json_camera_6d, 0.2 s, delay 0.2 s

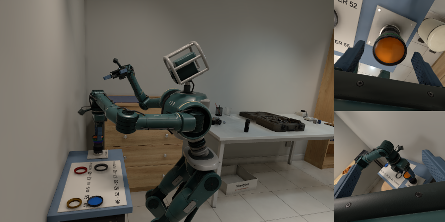R -327 -218 1358, -26 34 -90, -90 25 35, 110. L -359 127 1165, -7 97 22, -41 -23 88, 85. Base. Camera 524, 7 -97 -23
{"right": {"position": [-0.327, -0.218, 1.358], "rotation": [-0.350, -0.906, -0.239, -0.900, 0.255, 0.354], "gripper": 0.110}, "left": {"position": [-0.359, 0.127, 1.165], "rotation": [-0.909, 0.033, -0.415, -0.411, -0.229, 0.882], "gripper": 0.085}, "base": [0.000, 0.000, 0.000]}

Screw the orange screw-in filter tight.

{"right": {"position": [-0.327, -0.218, 1.358], "rotation": [-0.350, -0.906, -0.239, -0.900, 0.254, 0.353], "gripper": 0.110}, "left": {"position": [-0.359, 0.116, 1.163], "rotation": [-0.913, 0.018, -0.407, -0.399, -0.237, 0.886], "gripper": 0.085}, "base": [0.000, 0.000, 0.000]}
